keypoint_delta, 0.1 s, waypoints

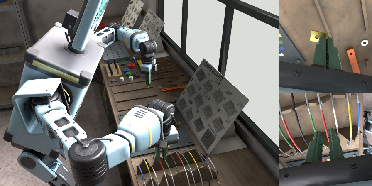R 53 744 758, 1 100 0, -97 1 -23, 13. L 21 763 1371, -1 100 0, 37 0 93, 2. Base. Camera 868, -2 52 85, 100 4 0

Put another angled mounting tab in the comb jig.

R500500500500500501500500501 L485501428502500494498500506 B500500500
